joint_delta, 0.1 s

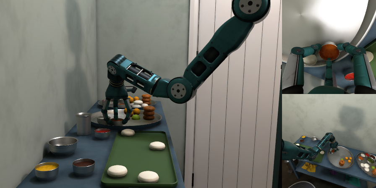R joints 19 32 83 -33 -90 -130, 534 -222 32, 0 0 -100, -23 97 0, 49, tips 0 -32 152, 29 17 152, -28 16 152. Torso joints 602. Base. Camera 343 953 323, 8 -99 -15, -100 -8 1

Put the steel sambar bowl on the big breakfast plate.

R500502498498497504486t500502499i497499499m504498499 B500500500
